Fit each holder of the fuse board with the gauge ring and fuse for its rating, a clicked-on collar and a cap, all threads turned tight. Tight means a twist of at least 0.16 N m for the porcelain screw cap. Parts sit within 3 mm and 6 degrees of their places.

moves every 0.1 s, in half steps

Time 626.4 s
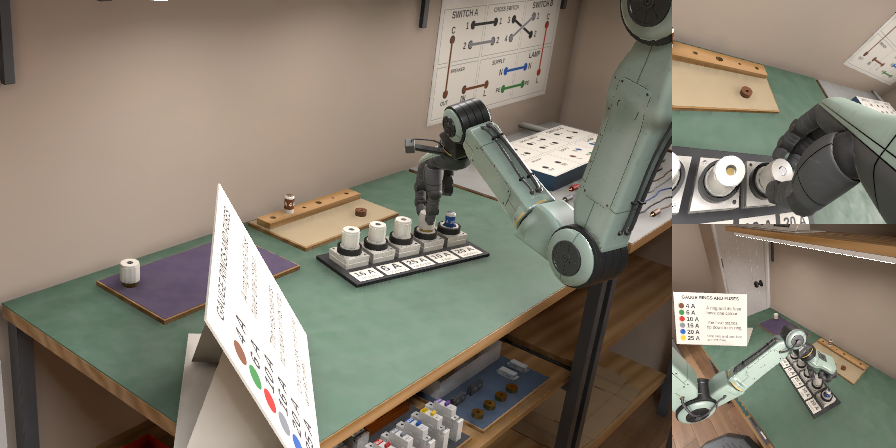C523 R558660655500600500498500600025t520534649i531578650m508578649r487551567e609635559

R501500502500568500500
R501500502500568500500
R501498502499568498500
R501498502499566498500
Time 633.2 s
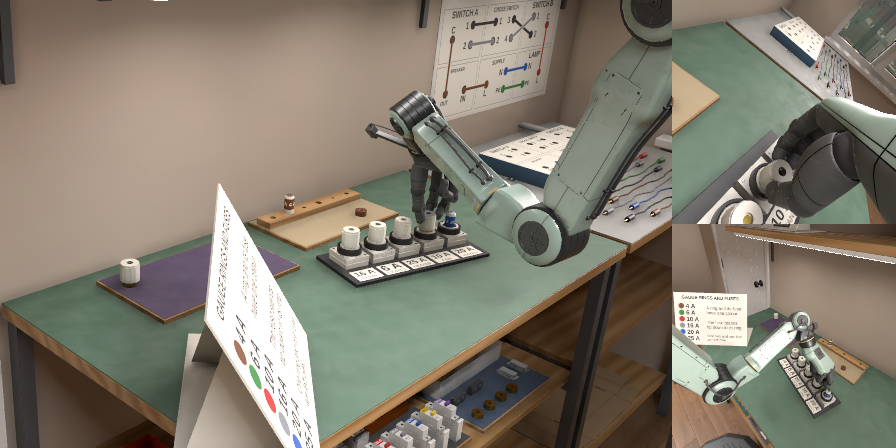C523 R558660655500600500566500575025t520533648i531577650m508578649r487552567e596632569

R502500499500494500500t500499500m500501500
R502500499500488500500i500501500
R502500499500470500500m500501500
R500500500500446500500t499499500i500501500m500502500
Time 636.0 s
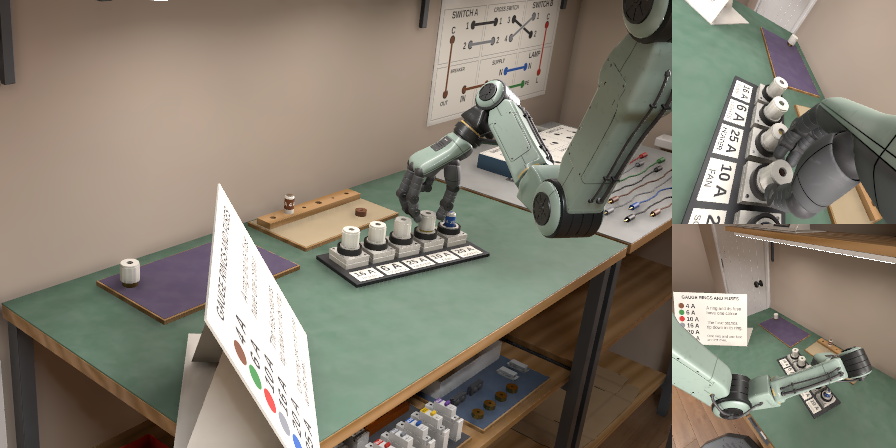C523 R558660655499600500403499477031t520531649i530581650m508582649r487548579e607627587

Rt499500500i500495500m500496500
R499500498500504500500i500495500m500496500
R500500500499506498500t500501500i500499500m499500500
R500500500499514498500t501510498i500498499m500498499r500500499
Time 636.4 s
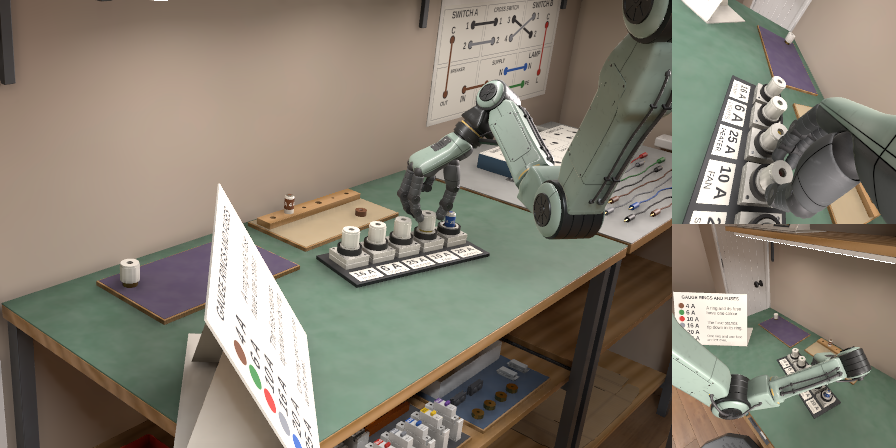C523 R558660655500600500402500480028t519530649i531577650m508579650r487548579e607628587

R500500500500526500500t502517496i499495498m500495498r500500496
R500500500501544502500t502515496
R500500500501560502500t502515496i499494498m500494498r500500496
R499498498502568499500t502513497r500500497
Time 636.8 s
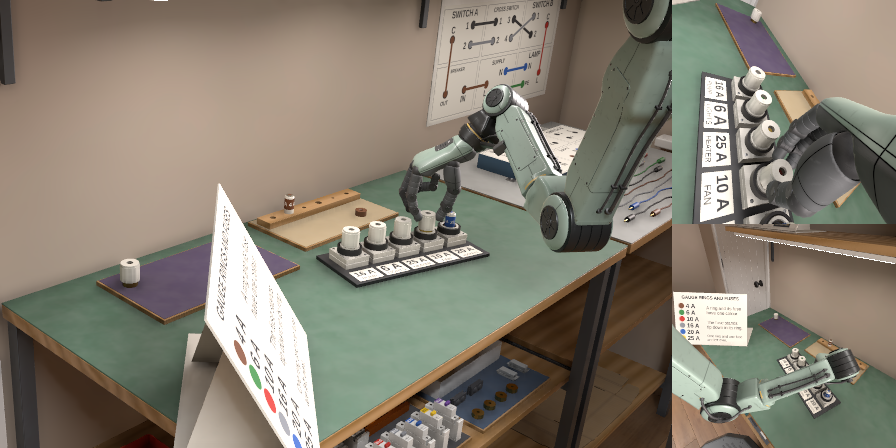C523 R559660655499600500401499512025t520534648i531578650m508579649r487548575e610631578

R497498500502568499500t502515496i499493498r500500497
R498500501500568500500t502517495i499492498m499493497r500501497
R500500500500568500500t503518495m499492497r500501497
R500498500503568500500r500501497
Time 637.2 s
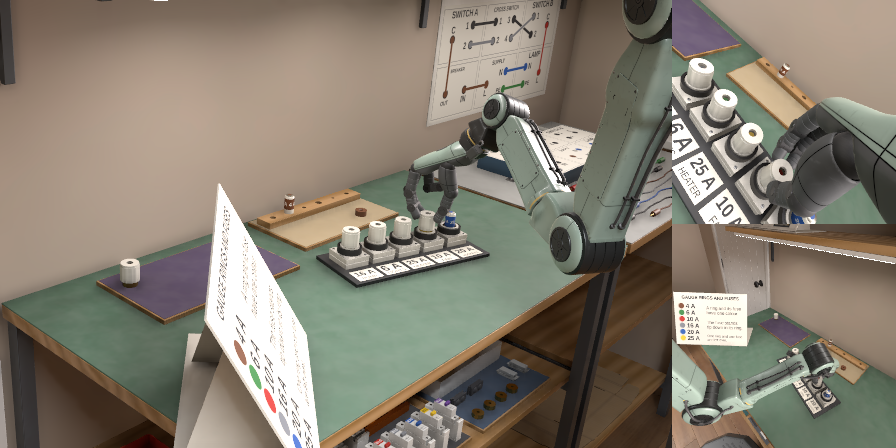C523 R559660655500600499421500561025t519534648i531577650m508578649r487549571e611634565

R500498500503568500500r500501497
R500498500502566499500
R500498500500566500500
R500498500500566500500i498491497r500502499
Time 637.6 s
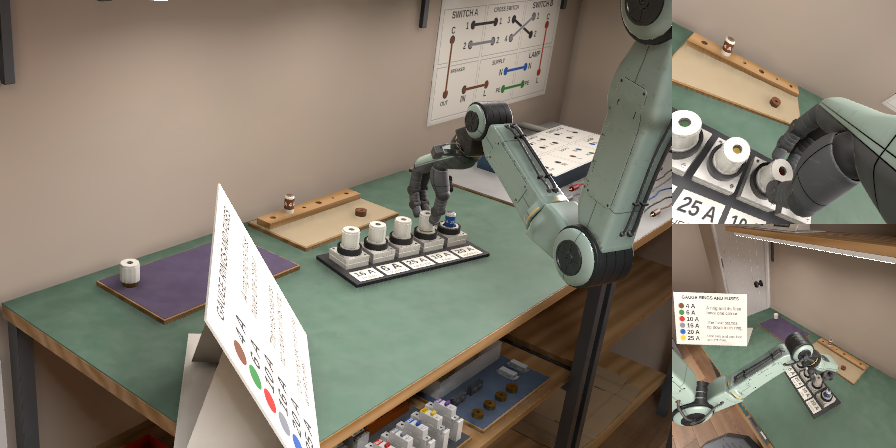C523 R558660655500600500461500592025t520534648i531577650m508578649r487550569e611636558

R500498500500564500500
R501498502500566500500
R501498502500568497500
R501498502500568497500
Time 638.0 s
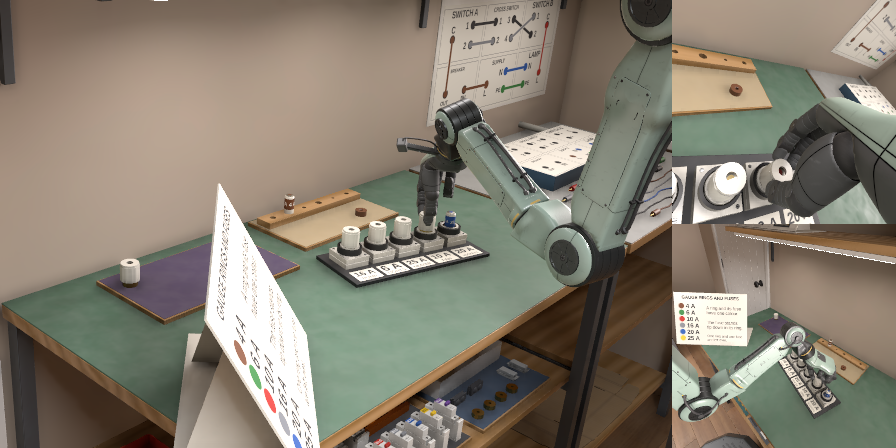C523 R558661655500600500511500599025t520534648i531577649m508578649r487552568e607635560

R503498500500568500500
R503498500500568500500
R503498500499566498500
R503498500499544498500
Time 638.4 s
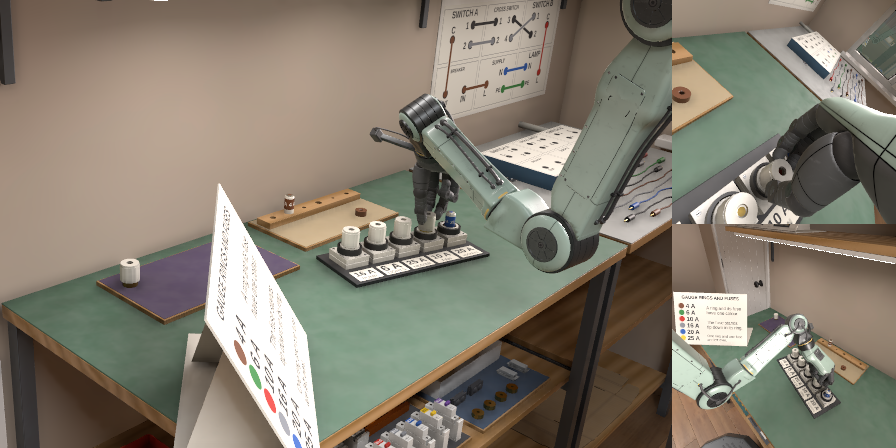C523 R558661655500600501559500581025t521534648i531577649m508577649r487552568e598632568

R503498500500518500500
hold
hold
R503498500499498498500t500515496i499493498m500495498
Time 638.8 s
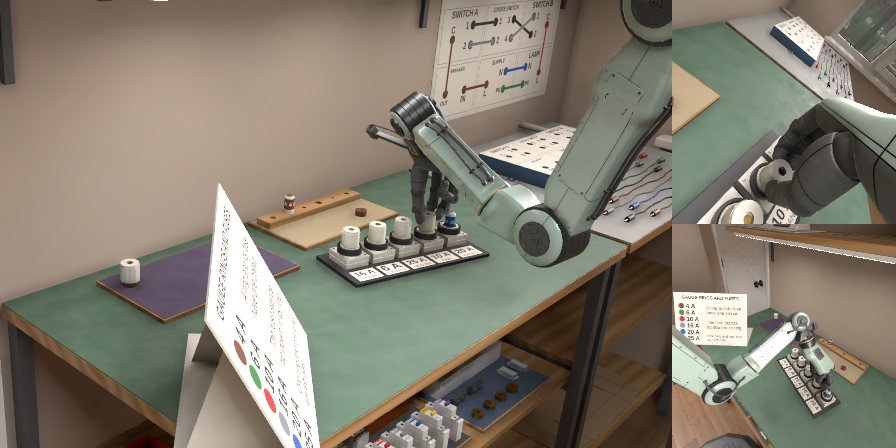C523 R558661655500600501566500575025t521534648i531577649m508577649r487552568e597632569

R503498500499496498500t500506498i500497499m500498499
R503498500500490500500t500499500i500501500m500501500
R502498499500482500500
R502498499500462500500i500501500m500501500
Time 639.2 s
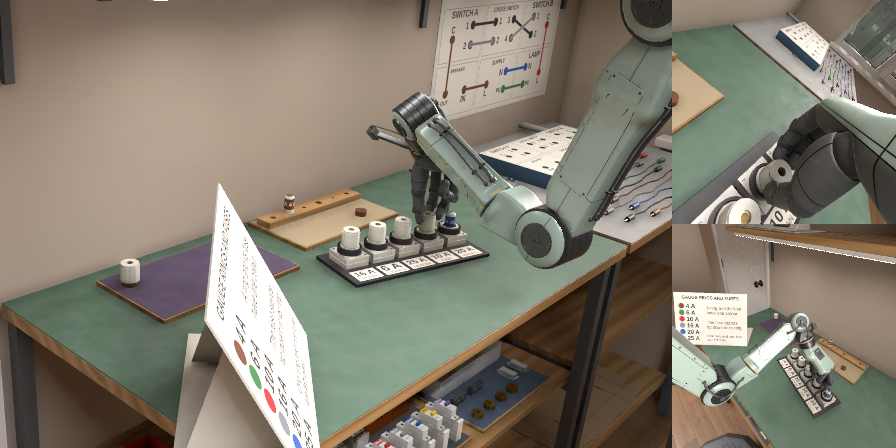C523 R559660655501600500560499580028t522531649i531579650m508578649r487552568e598632568

R500500500498440501500t499500500i500501500m500501500
R500500500498430501500t499499500i500502500m500503500
R502500499501428502500t499498500i500503500m500504500
R502502499501430502500t499498500m500502500
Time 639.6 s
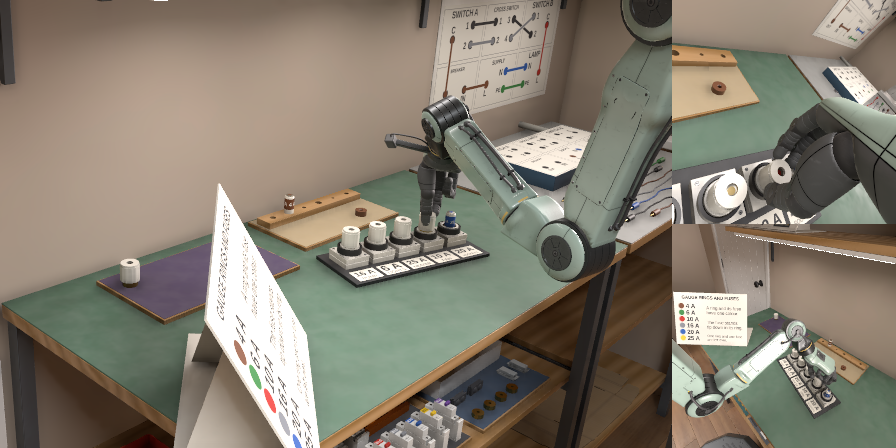C523 R559660655501600500515500599032t521530649i531581650m508581649r487552568e606635561

R500502500501430502500m500501500r500499502
R500500500501432502500t499499500m500501500r500497507
R500500500501434502500i500501500r500497508
R500500500501434502500r500498508
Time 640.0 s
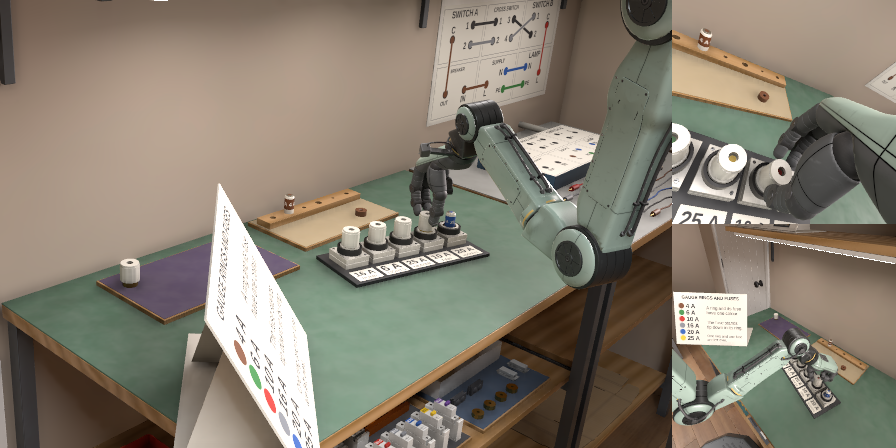C523 R558660655500600500464500593035t520529649i531583650m508583649r487549574e611635558

R502500499498434501500r500499505
R500500500498434501500r500500503
R498500501498432501500
R500500500500430500500r500500501
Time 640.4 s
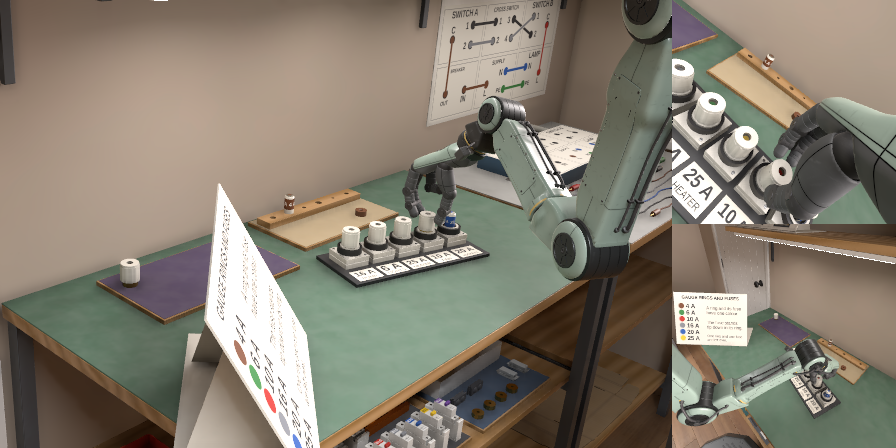C523 R558661655500600500423500563035t520529649i531583650m508583649r487549579e611635564

R500498500500430500500
R500500500498430501500
R500500500498430501500
R500500500498430501500
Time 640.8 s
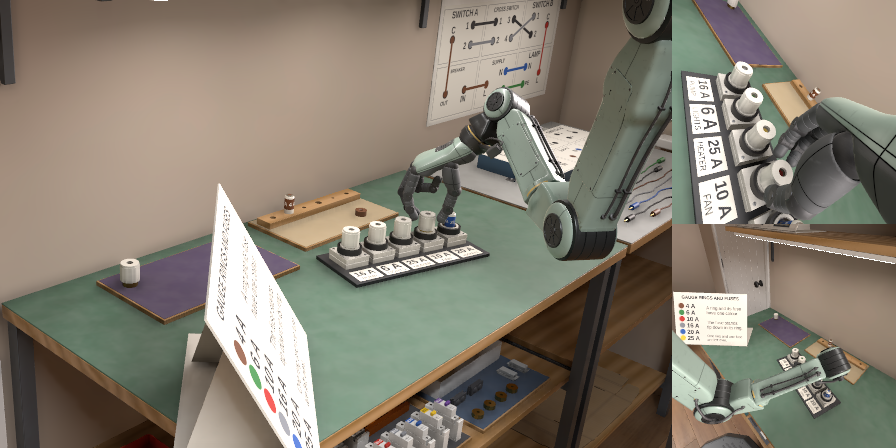C523 R558661655500600501401500514035t520529649i531583650m508583649r487548579e610632577

R500500500497430500500
R500498500499448498500
R500498500500478500500
hold
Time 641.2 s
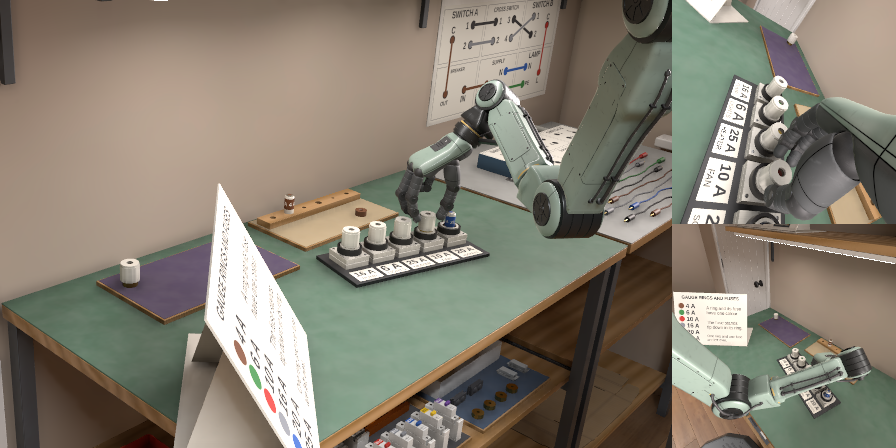C523 R558660655500600501403500477035t520529649i531583650m508583649r487548579e607628587

hold
Rt499500500i500501500m501501500
Rt499504500i500497500m501497500
Rt499505500i500496500
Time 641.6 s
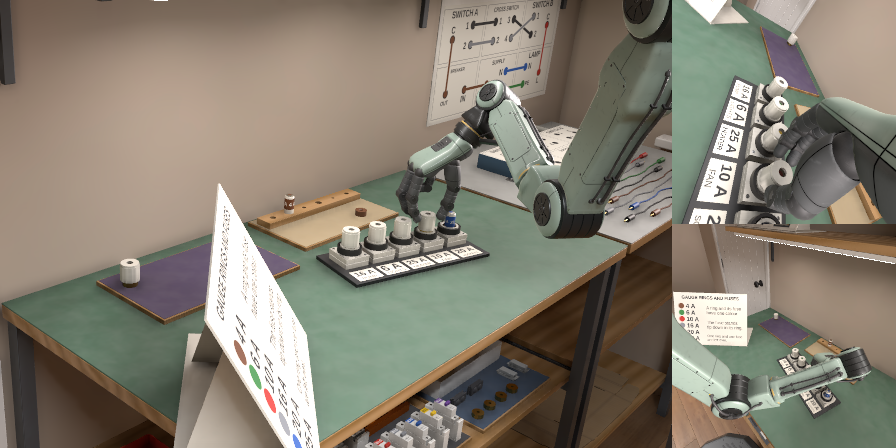C523 R558660655499600500403500477035t519529649i531583650m508583649r487548579e607628587

Rt500505500m500496500
Rt500499500i500496501m500496501
R500500500500502500500t500499500i500496501m500496501
R500500500499506498500i500495500m500501500
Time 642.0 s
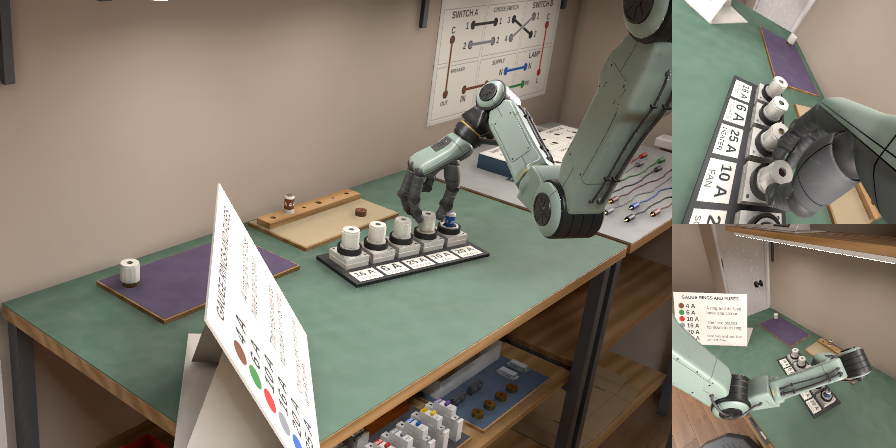C523 R558660655499600500402499478029t519530649i531578651m509579650r487548579e607628587

R500500500499516498500t500502499i500498499m500498499
R500502500500526500500t501509498i499495498m499495498r500500499
R500500500501544502500t502515497i499493498m499492498r500500496
R500500500500560500500t502515497
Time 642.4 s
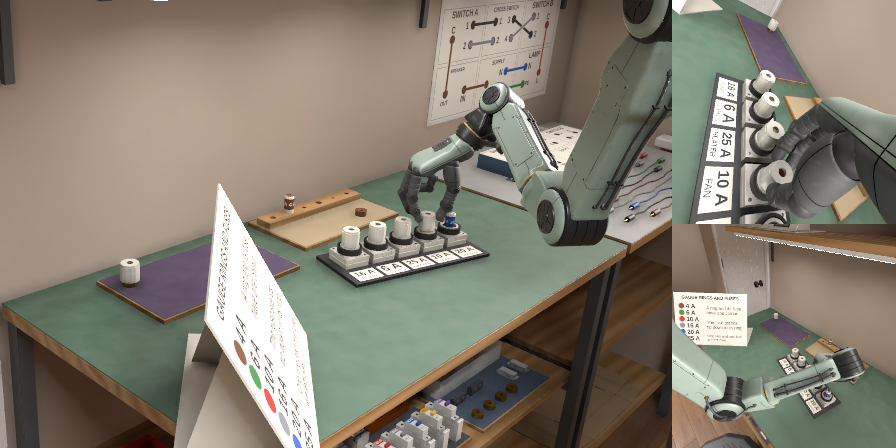C523 R558661655500600500400500494026t519532648i531576650m508578650r487548579e609630581

R500500500500568500500t502515497i499492498m500493498r500500496
R500500500502568499500t502516496i498491497m500492497r500500497
R500500500502568499500t502518495i498490497m500491496r500500497
R500500500503568500500t502519495r500501497
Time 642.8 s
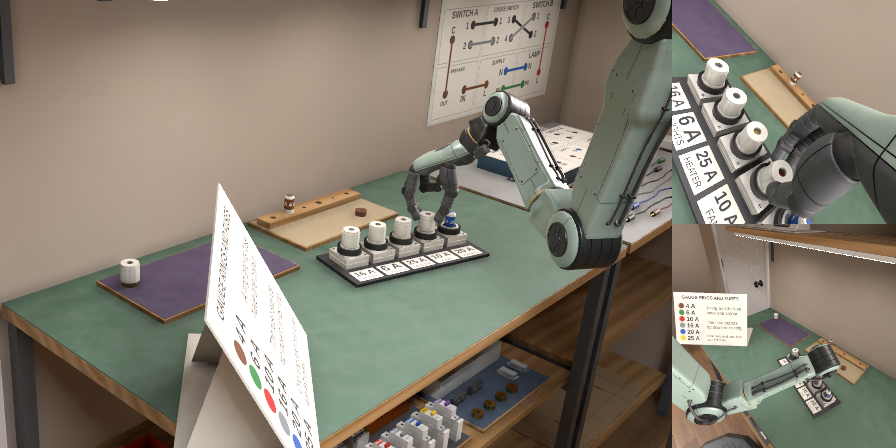C523 R558661655500600499413500550025t519533649i531576650m508577650r487548573e611634568

R502500499503568500500r500501497
R502500499500568500500r500501497
R502500499500566500500
R502500499502566499500t502518495r500501497
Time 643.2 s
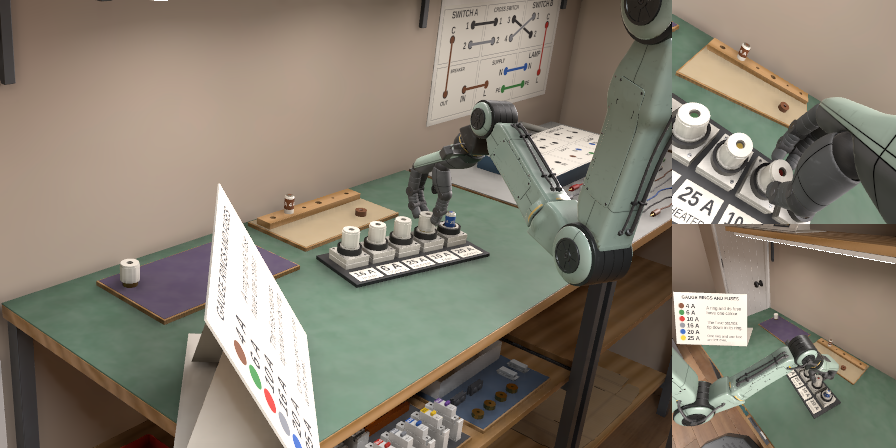C523 R558661655500600500449500586025t519533649i531576650m508578650r487550570e612635559

R502500499502566499500
R502500499500564500500
R502500499500566500500t501518495r500501499
R502500499499568498500
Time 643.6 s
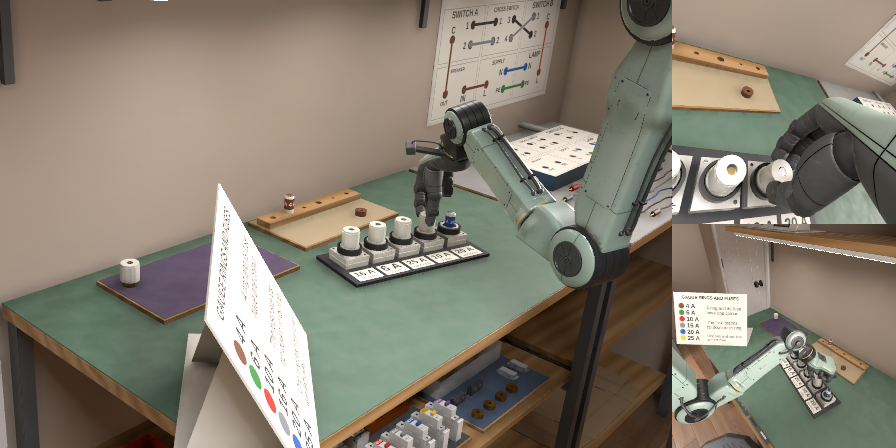C523 R558661655499600501498499600025t520533648i531576650m508578650r487551567e609635559

R502500499499568498500
R503500500499568498500
R503500500500568500500
R502498499500566500500
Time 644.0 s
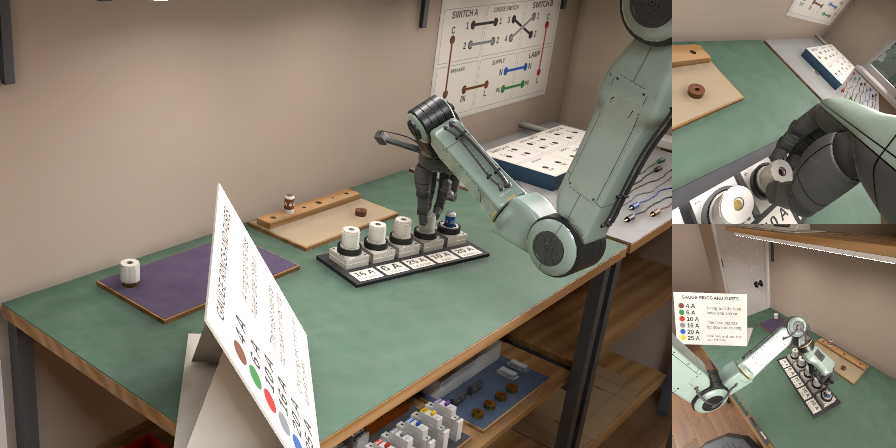C523 R558661655500600501549500587025t520533648i531576650m508577649r487551567e601633565

R502498499499544498500
hold
hold
Rt500515496i498491497m500492497
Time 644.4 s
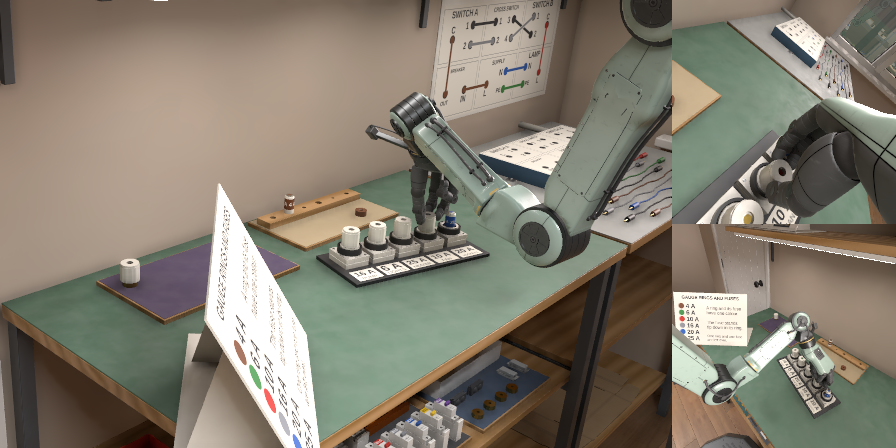C523 R558661655500600501565499576025t520533648i531576650m508577649r487551567e597632569

Rt500506499i499496499m500497499
R502498499500492500500t500499500i500501500m500501500
R502498499500482500500
R502500499500460500500i500501500m500501500
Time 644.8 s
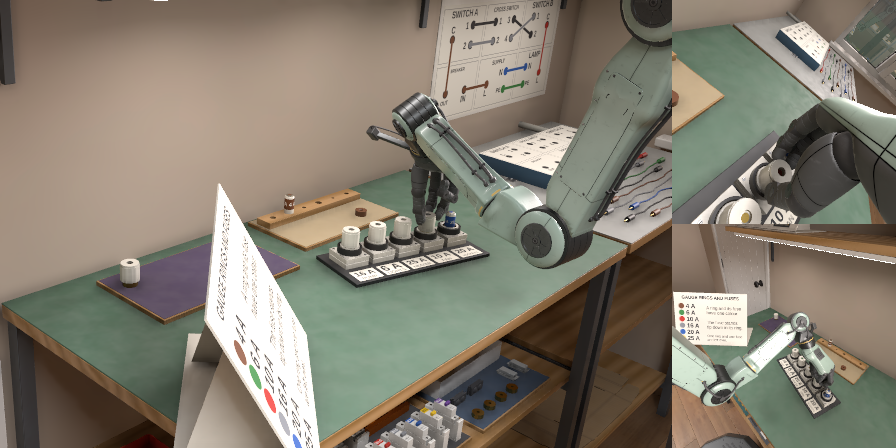C523 R559661655501600500560499580028t520531649i532578650m508579650r487551567e598632568

R500500500498440501500t499500500m500501500
R500498500498430501500t499498500i500502500m500503500
R500500500501428502500t499496500i500504500m500505500
R500500500501430502500t500496500m500503500
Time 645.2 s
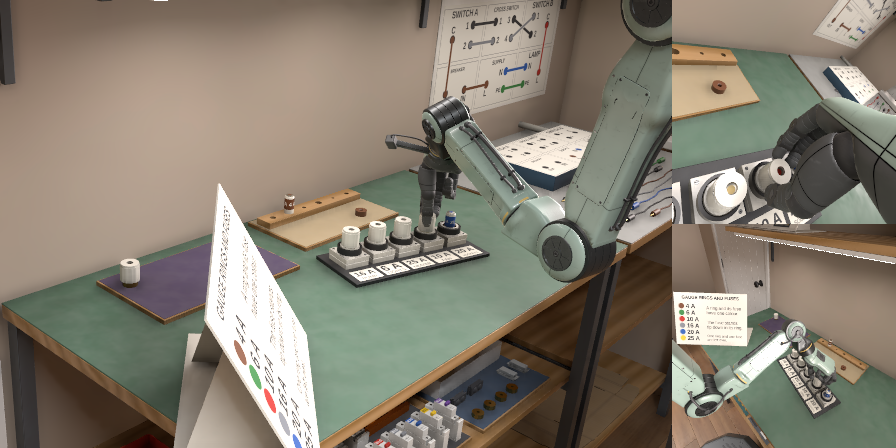C523 R559661655501600500515500599033t520529649i532581650m508582650r487551567e606635561

R499498498501430502500t500499500i500503500r500499502
R500498500501432502500r500498506
R500500500501434502500i499501500r500497508
R498500501501434502500m500501500r500498508
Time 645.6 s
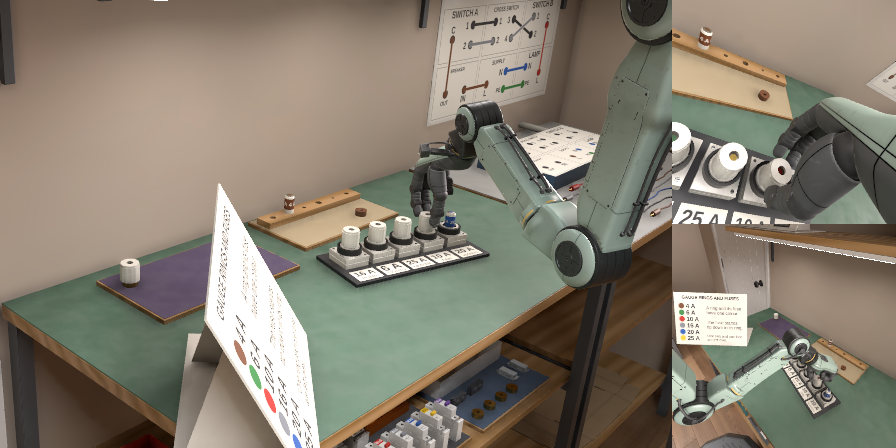C523 R559661655501600500464500593036t520528649i531584650m508583650r487549573e611636558

R500500500501434502500r500499506
R500498500500432503500r500500504
R498498501498430501500
R500498503500430500500
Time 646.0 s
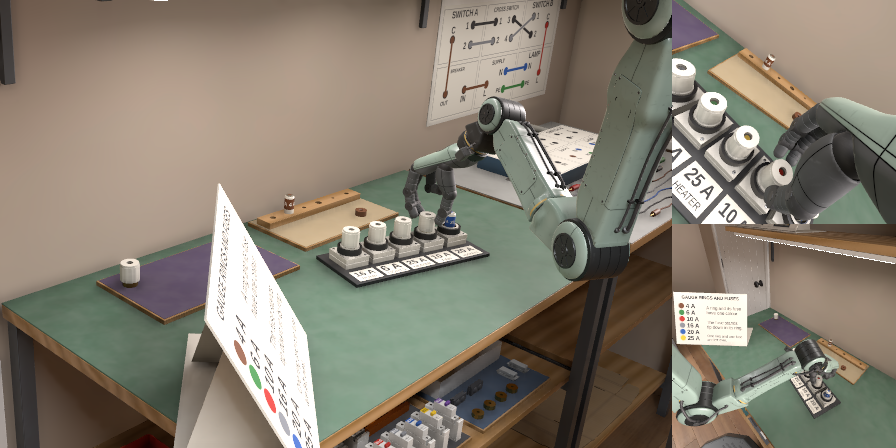C523 R558661655500600500422500563037t520528649i531584650m508584650r487548579e611635564

R501500502498430501500r500500501
R500500500498430501500
R500498500498430501500
R500498500498430501500
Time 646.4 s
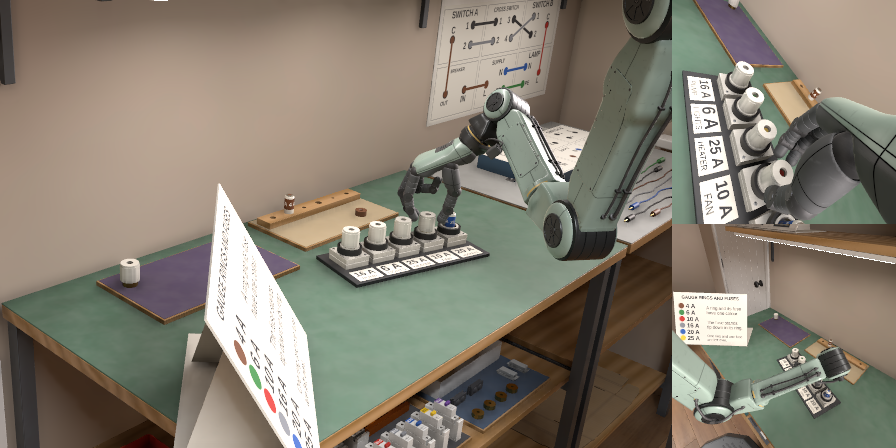C523 R558661655500600500401500513037t520528649i531584650m508584650r487548580e610631577

R501498502500430500500
R498498501500450500500
R498498501497478500500
hold
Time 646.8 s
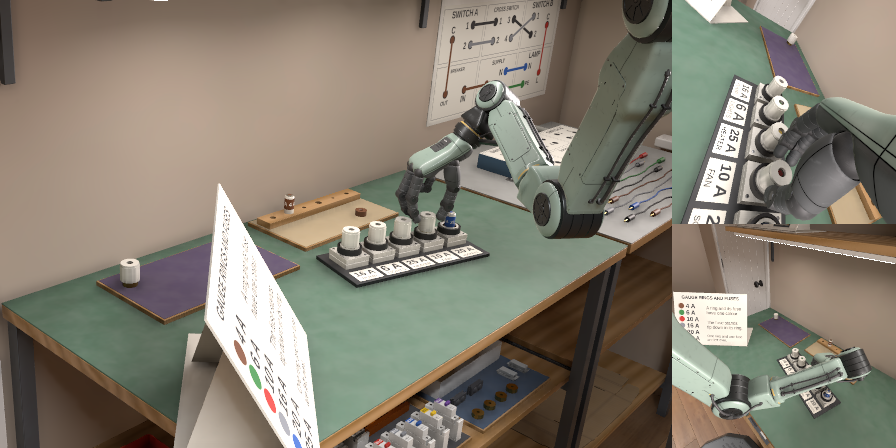C523 R558661655500600500403500477037t520528649i531584650m508584650r487548580e607627587

R500500497500500500500
hold
Rt500501500i500498500
Rt500504500i500495500m500496500
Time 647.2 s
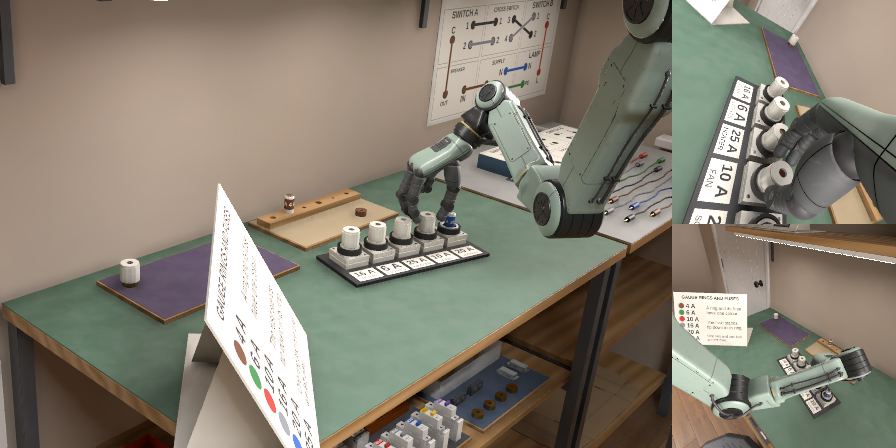C523 R558661655500600500403500477036t520528649i531584650m508584650r487548580e607628587

Rt500506500i500493500m500495500
R500500500500502500500i500493500m500495500
Rt499500500i500493500m500495500
R500500500500502500500t500502499i500497499m500499500
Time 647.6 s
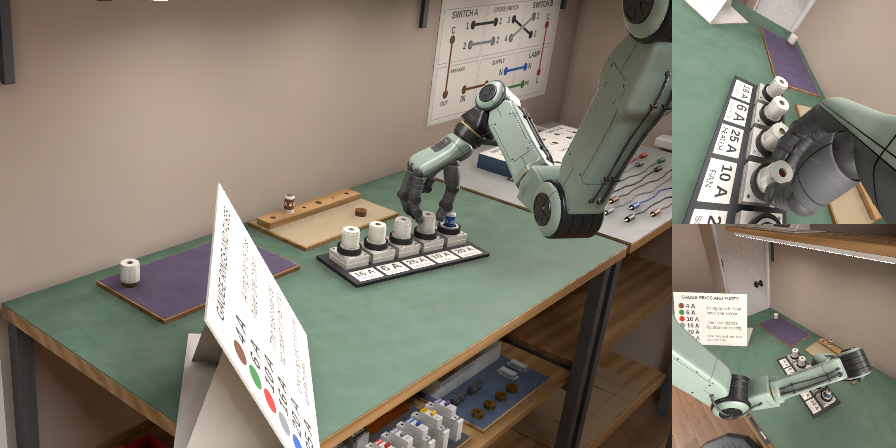C523 R558661655499600500403499478028t520531649i531577651m508579650r487548580e607628587

R500500500500504500500t501513497i499493498m499495498r500500498
R501500502500510500500t502524493i498489496m499491496r500500496
R500500500500520500500t503530490i498486495m499488495
R500500500500538500500r500500496
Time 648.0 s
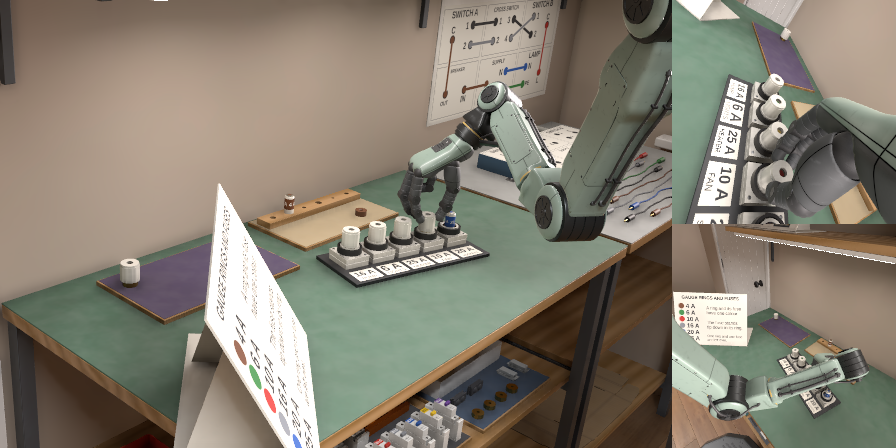C523 R559661655500600500401499486024t520533648i531576650m508578649r487548576e608629585

R498500501500556500500i498486495m500487495r500500497
R498498501502564499500r500500497
R500498500502568499500t502528491r500501497
R501500502500568500500
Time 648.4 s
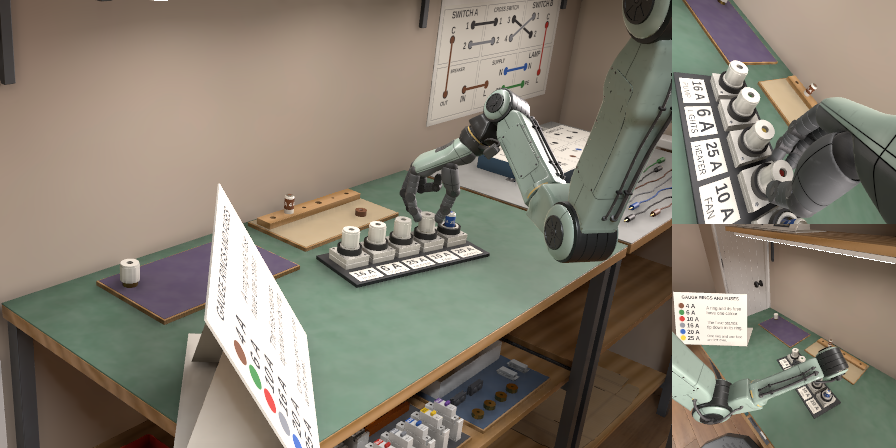C523 R558661655500600500406500533024t520534648i532575650m509578649r487548572e610633572

R501500502500568500500r500501497
R501500502502568499500
R501500502502568499500t503528491r500501497
R503500500501568502500
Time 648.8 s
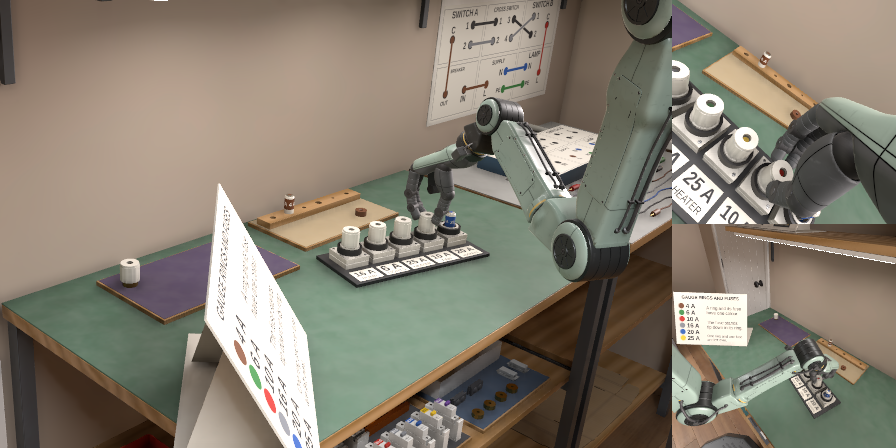C523 R558661655500600500435500576024t520534648i532575650m509578649r487550569e611635561

R503500500500566500500
R503498500502564499500r500502499
R503500500502566499500
R503500500500566500500
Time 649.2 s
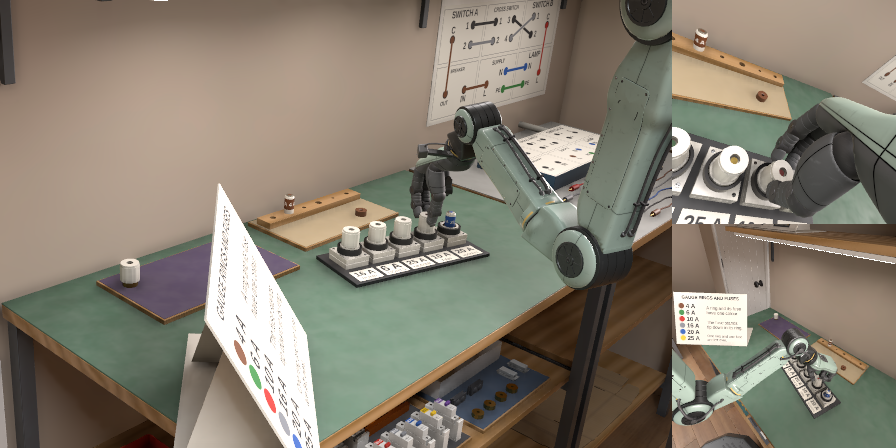C523 R558661655499600501480499598024t519534648i532575650m509579650r487552567e611636558

R504500499499568498500
R506500501499570498500
R506498501499570498500t508527491i496486495m498485494
R504498499499570498500
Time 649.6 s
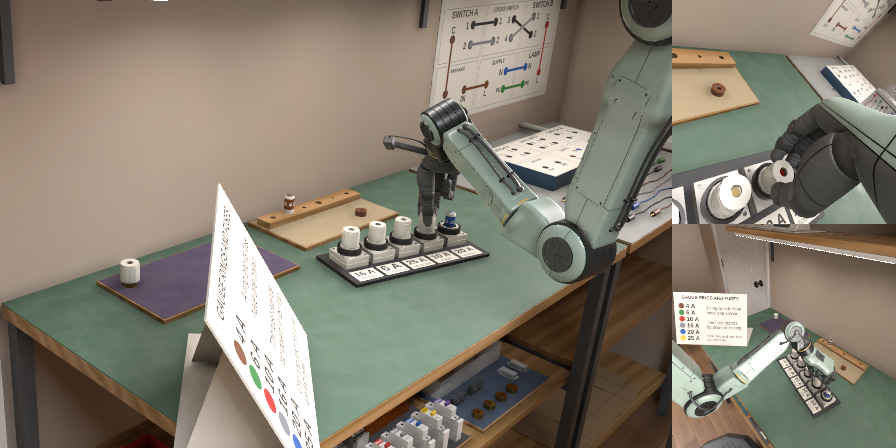C523 R558661655499600501524499597023t514535648i532574650m509579650r487552567e605634562

R506500498497570500500t512527492
R506498498497558500500
R508498497498532497500t518527492
Rt521527492
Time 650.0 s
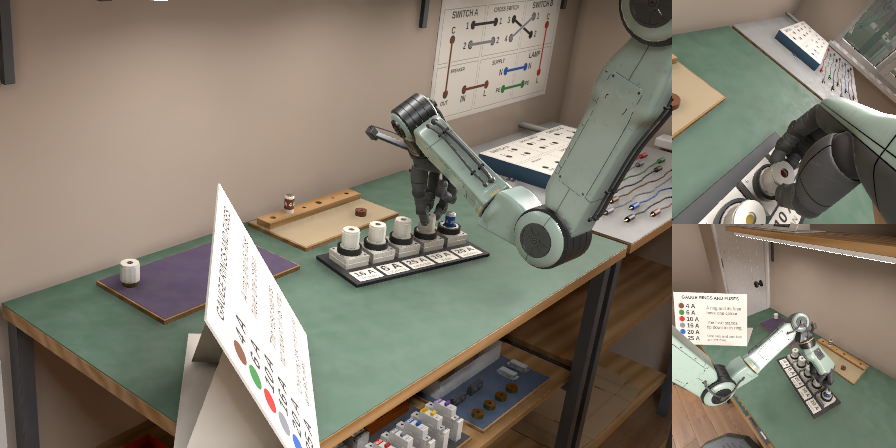C523 R558661656500600502564499577021t508535647i532573649m508579650r487552567e597632568

Rt523528491
hold
R506498495497504500500t513515497i498493498m500491497
R506498495497502500500t501501500i500499500m500499500
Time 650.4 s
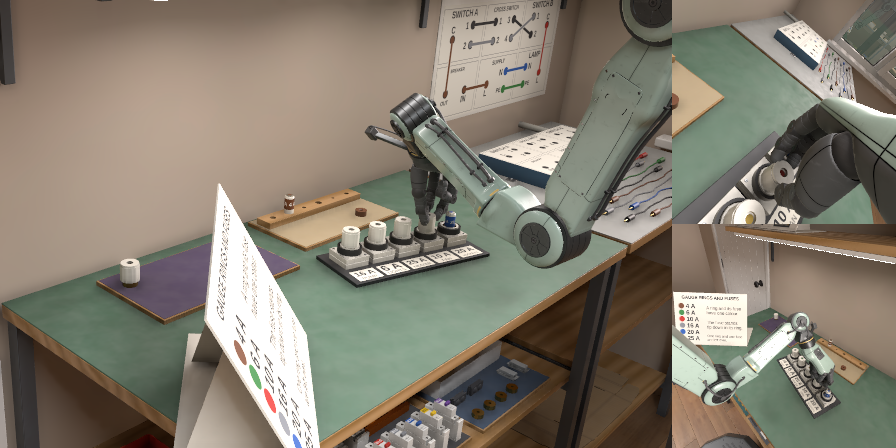C523 R558661656500600501563499577022t509535647i533573649m508579650r487552567e597632569

R508500497497500500500t499499500i499500500m500501500
R506500495497496500500i499501500
R505500496497482500500t500500499m500501500
R502502496497464500500t500499500i499500499m500502500
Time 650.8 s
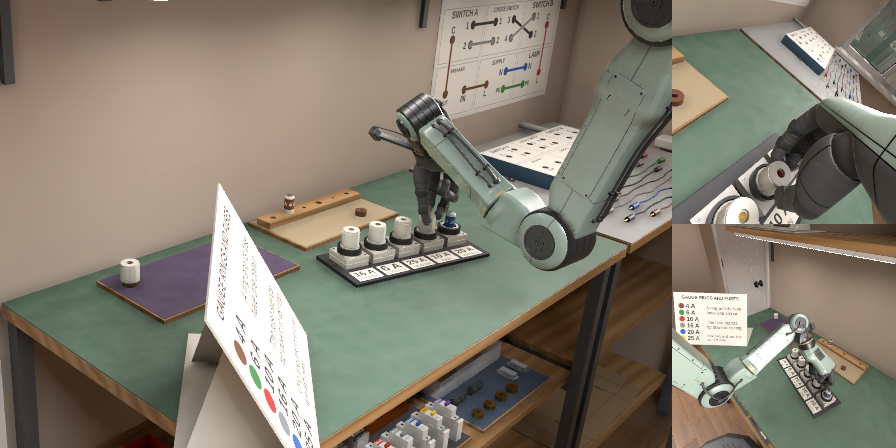C523 R559661656500600501555499584026t508533647i533576650m508580650r487552567e599632568

R500502497499452498500t500496500i500503499m500505500
R500502497500448500500t506494501i499507499m500505500r500498505
R500502497498446501500t508496501i499508500m500503500r500496508
R500502497498446501500t508499501i499504501m501500500r500497508
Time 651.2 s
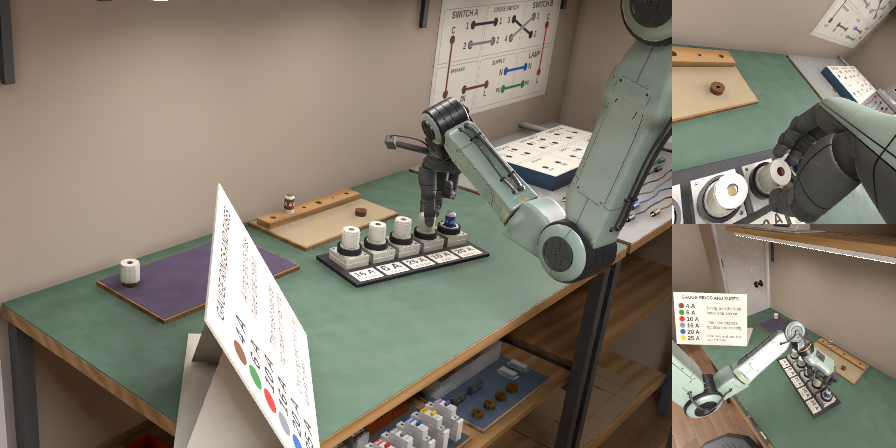C523 R559661655500600500518500598038t515528648i531584649m508585650r487549573e606635562

R500502500500458500500t505501501r500499507
R500500500500480500500t503501500m500499500
Rt502500500r500500503
hold
Rt501500500
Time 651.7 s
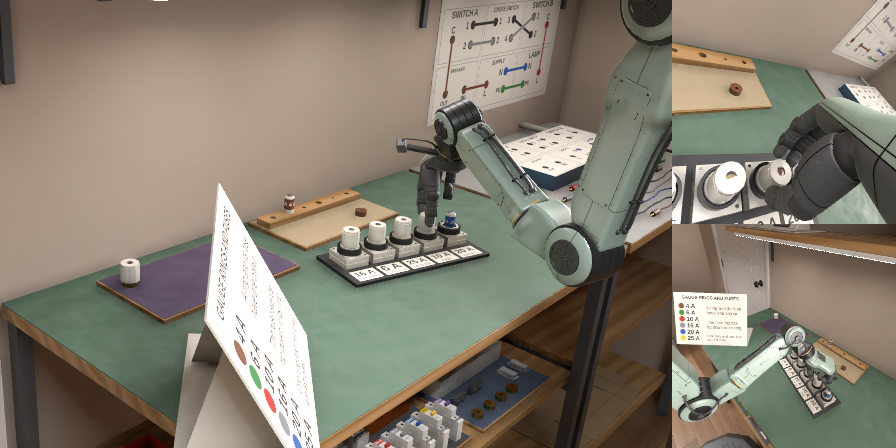C523 R558661655500600500504500600036t519528649i531584650m508584650r487548579e608635559

Rt501503500i499496500m500497500
Rt501505500i499495500m500495500
Ri500494500m500495500
Rt500504500i500494500m500495500
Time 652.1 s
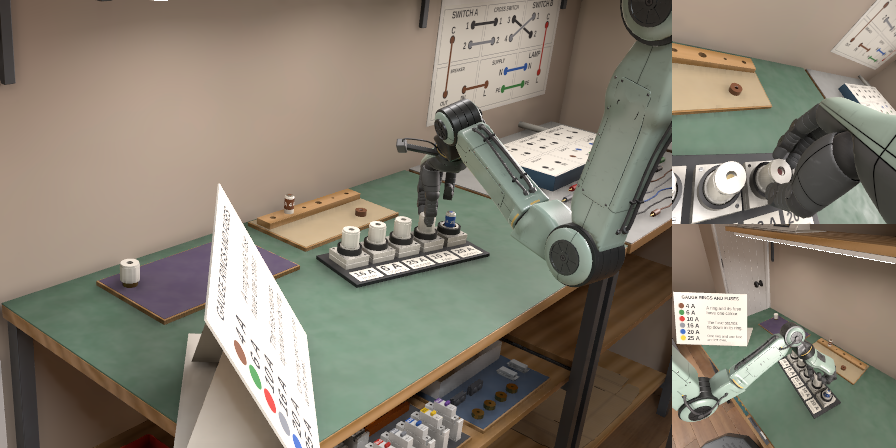C523 R559661655500600500505500600029t519532649i531579650m508580650r487548579e608635559

R500502500500502500500t500499500i500500499m500495500
R500502500500504500500t501508498i499495498m500496498r500500499
R499500498500510500500t502520494i499490497m500493496r500500497
R499500498500518500500t502525493i498488497m500491496r500500496
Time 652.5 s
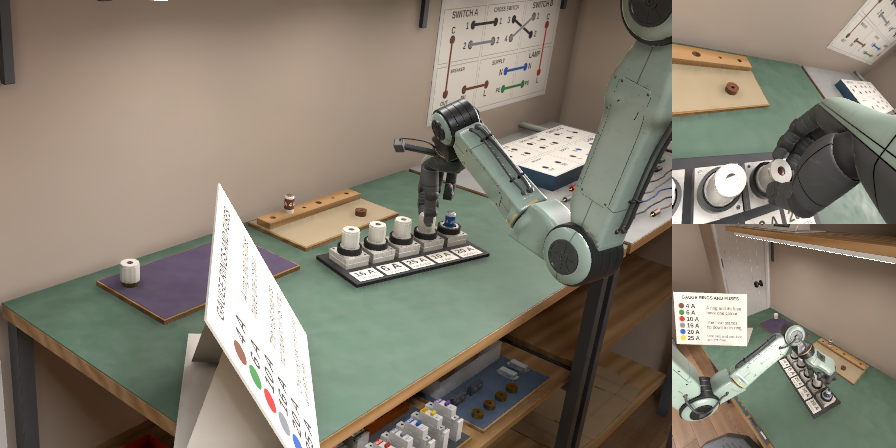C523 R559661655500600500511500599025t519534648i531578650m508578649r487548577e608635560

R500500500500532500500t502523493i498488497m500490496
R500500500500552500500t503523493i498488496m499489496r500500497
R501500502500564500500t505524492i498487496m499488495r500500497
R503500500499568498500t509525492i498487496m499487495r500500497
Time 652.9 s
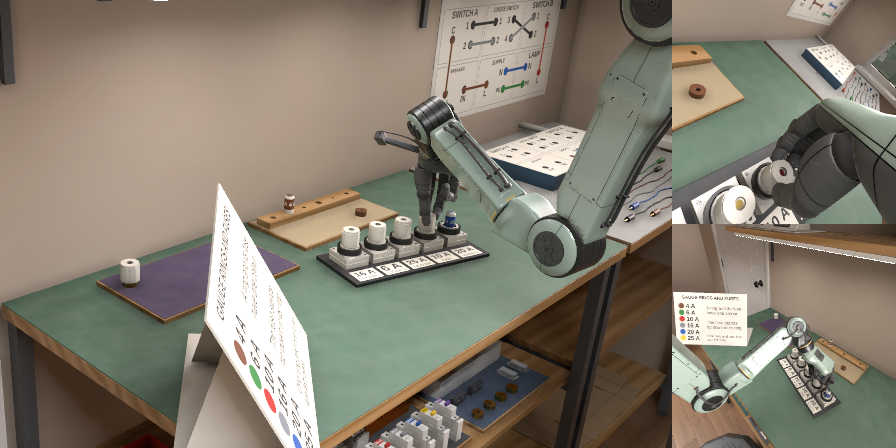C523 R558661655499600501549500587023t511535647i532575649m508579650r487548573e602634564

R504498499499558498500t513525493m499486495r500501497
R506498498499530498500t516525493i497490497m499485494r500501497
Rt519525492r500501497
R506498495t521525492r500501497
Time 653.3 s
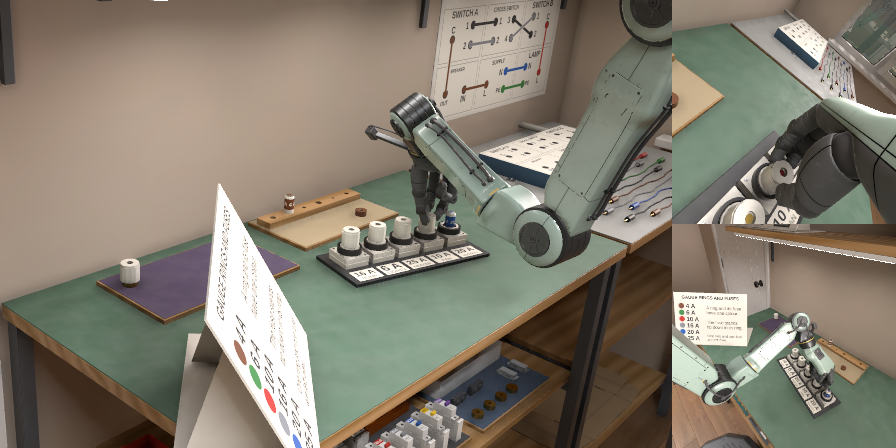C523 R558661656500600501564500577021t509536647i533574649m508579650r487550570e597632569

hold
Rt512514497i498494498m500491497
Rt500501500i500499500m500499500r500499501
R504500499500504500500t499499500i500499500m500501500r500499502
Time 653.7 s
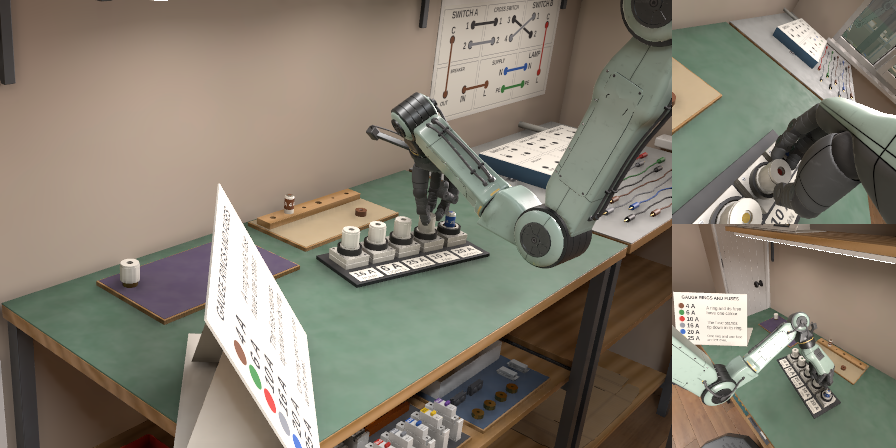C523 R559661655500600500564500577023t510535647i533577650m508578650r487550569e597632569

Ri500499499
R500500500t499500499m500503500
Rt499500499i499500499
Rt499496500i499503500m500505500
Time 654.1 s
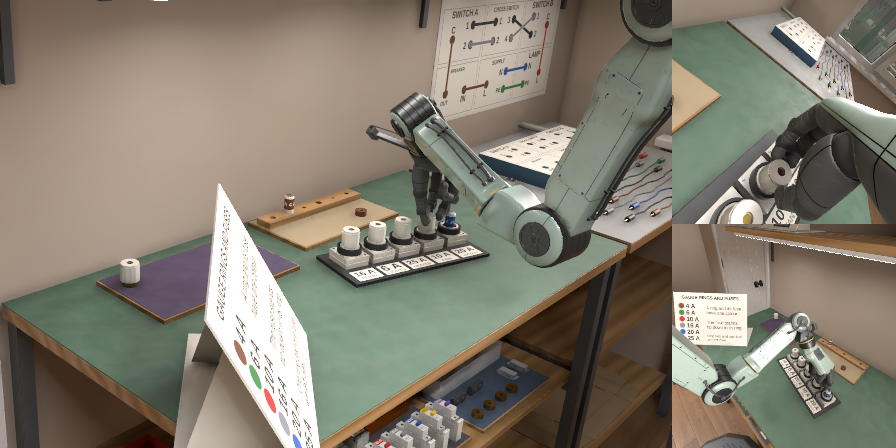C523 R559661655500600500565500576027t508533647i533577649m508581650r487549570e597632569

Rt505493501i499508500m500505500r500499504
Rt508494502i499509501m500503500r500499507
Rt509497501i498505500r500499507
Rt506499501i499501501r500500505
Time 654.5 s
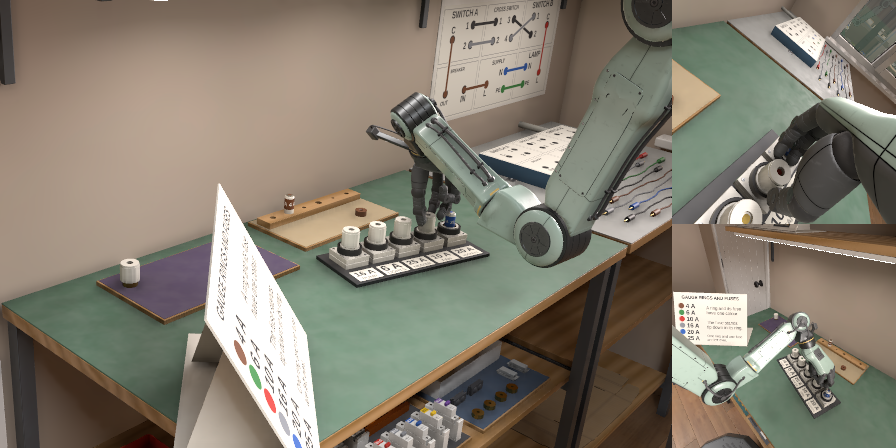C523 R559661655500600500565500576039t517527648i531586650m508585650r487548577e597632569

Ri499499500r500500503
R500492500
R500476500
R499468498
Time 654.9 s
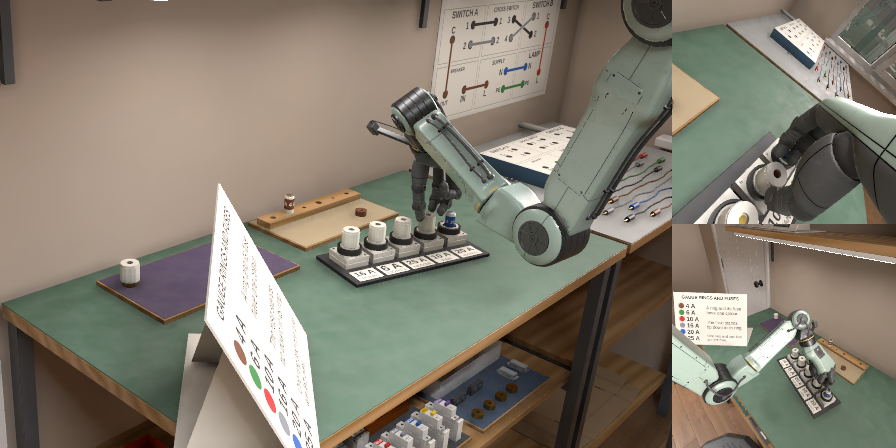C523 R559657655500600501565499576039t519527649i531585650m508585650r487548579e596632570

R496472498t501500500
R481480491500492500500
R455482479500482500500
R430484465500474500500
